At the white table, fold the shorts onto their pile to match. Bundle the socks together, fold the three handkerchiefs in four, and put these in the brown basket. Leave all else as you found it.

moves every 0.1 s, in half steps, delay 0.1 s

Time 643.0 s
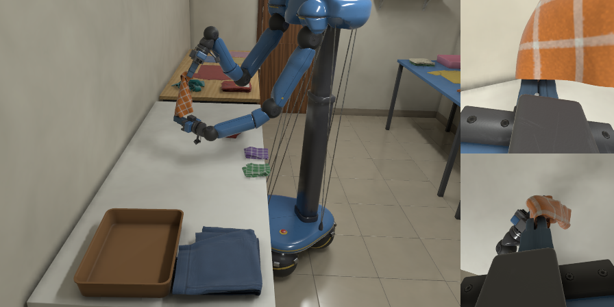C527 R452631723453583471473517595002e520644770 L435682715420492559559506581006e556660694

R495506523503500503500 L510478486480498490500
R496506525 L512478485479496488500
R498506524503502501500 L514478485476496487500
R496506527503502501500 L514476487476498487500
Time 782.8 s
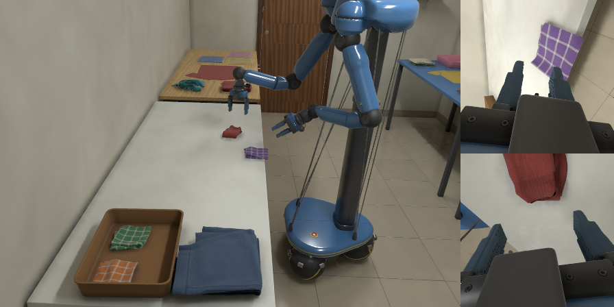C527 R517703789500600500412500547094e595657798 L564705722417556505556583497037e664656660

R496510493500498500500 L501514496
R492520488 L502528493
R488526483500496500500 L501536491501500502500
R485530482500496500500 L500540487
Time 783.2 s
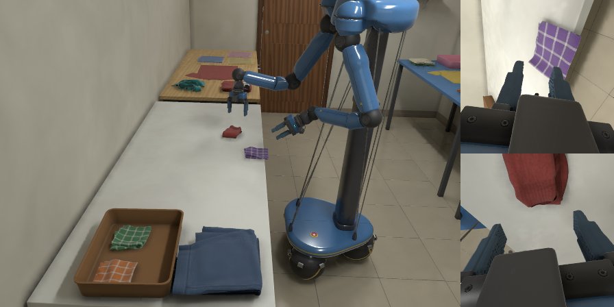C527 R516705787500600500411500546094e594656797 L564709721417556505556583497037e664656660

R485534480500496500500 L497546486501502502500
R487536481500496500500 L495548487499502503500
R488536485 L494546489
R490536489 L493542492501500502500
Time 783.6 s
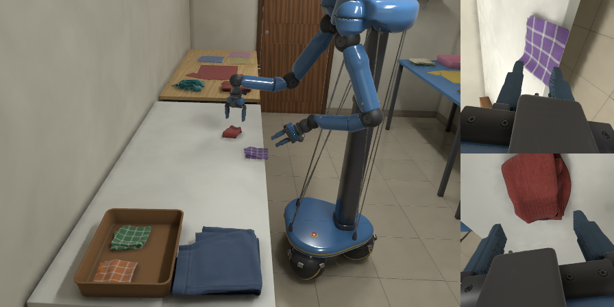C527 R513713783501600500410500544094e591654795 L563718718416554505554584497037e666657663

R492534490 L491538492
R495526491 L494532494
R499514496 L497518497
hold
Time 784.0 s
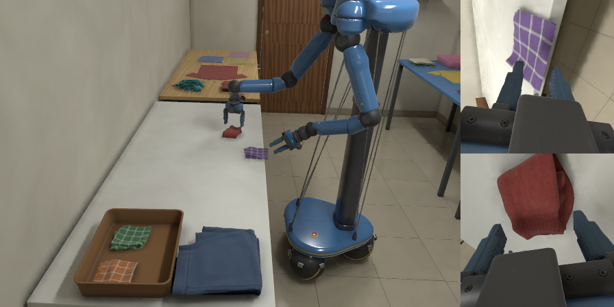C527 R511720781500600500410500543094e589653794 L562727717416553506553585497037e666659668

R500500500
hold
R500502500 L499500498
R500510500 L491504499
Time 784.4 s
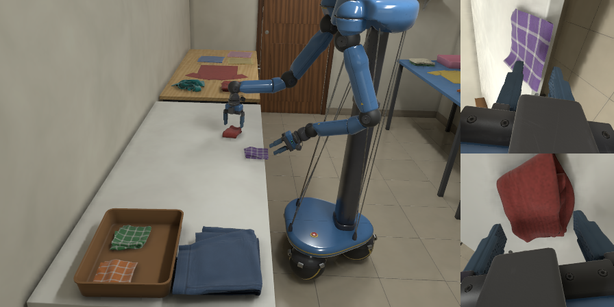C527 R511721781500600500410500543094e589653794 L562728717416554506553584497037e666659668

R500520500 L484510501
R500528500 L478514503
R500532500 L475516502
R500532500 L473516503
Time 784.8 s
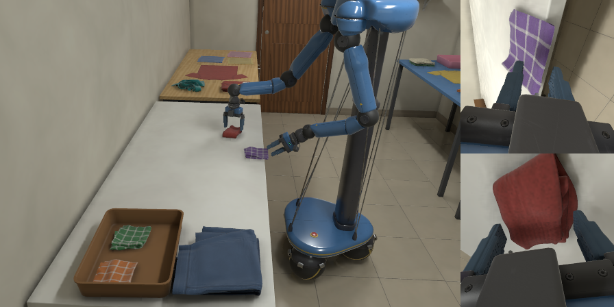C527 R511726781500600500410500543094e588652794 L558730717416553506553585497037e665660672

R498532501 L475516500
R498528501 L477514501
R501522502500500500488 L482512502501500502496
R500512500
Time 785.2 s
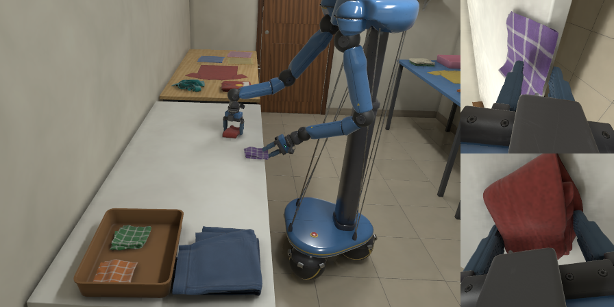C527 R511733781500600500410500543094e586651793 L552734717416553506553585497037e662663678

R500504500
hold
hold
hold
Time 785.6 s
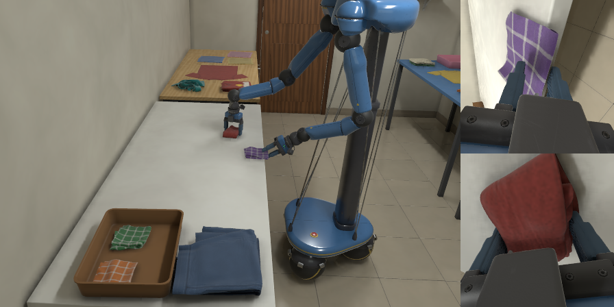C527 R510733781499600500410499543082e586650793 L552734717415553506553585497033e661663679

R502504499499500498490 L498500501499500498495
R502502499499500498490 L500498500
R504502501499500498497
hold
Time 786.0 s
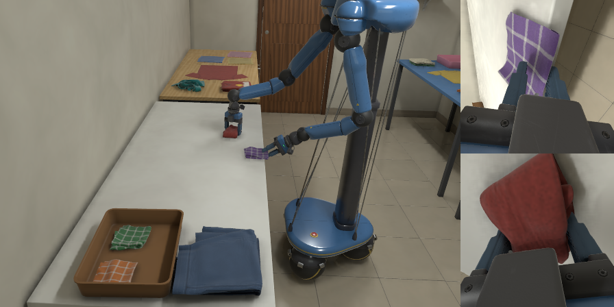C527 R510733781499600500410499544069e585650793 L552734717416553506553585497028e661663679

R504504499499500498490 L500500500500500500496
hold
R504502501499500498490 L502498499500500500495
R503502501499500498490
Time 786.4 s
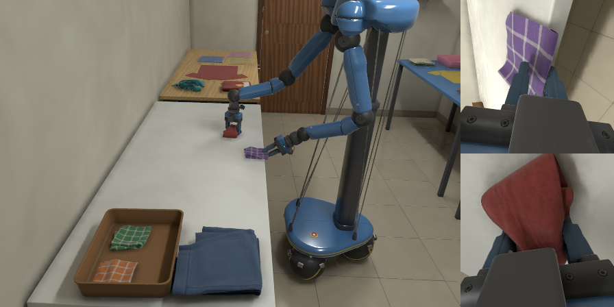C527 R510733781499600500410499544054e586650793 L552734717416553506553585497019e661663679

R502502499499500498490 L502498499500500500495
R502502499500500500490
R502502499500500500490 L502498499500500500495
hold
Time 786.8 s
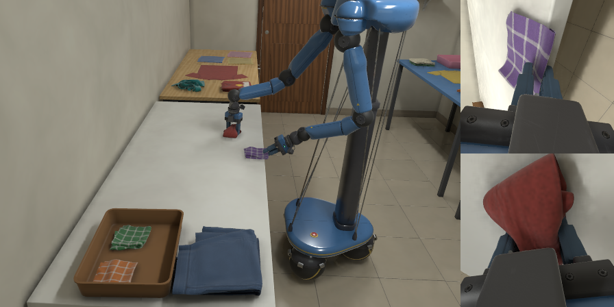C527 R510733781499600500410499544050e586650793 L552734717416553506553585497009e661663678

R503502501499500498490 L503498501
R503502501499500498490
R502502499499500498490 L500498500
R502502499499500498490 L500498500
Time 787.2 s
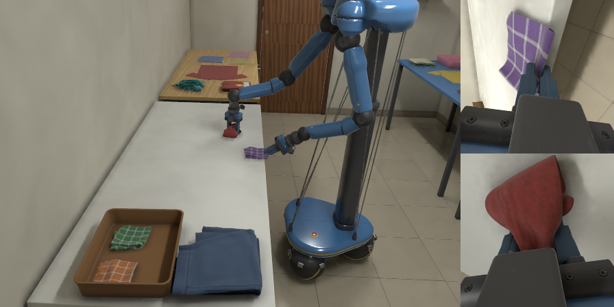C527 R510733781500600500410500544041e586650794 L553733717416553506553585497009e662663678

R503502501500500500490 L500498500500500500503
R503502501500500500490 L500500500500500500503
R504502499499500498490 L500500500500500500503
R502502499501500497490 L500500500500500500503
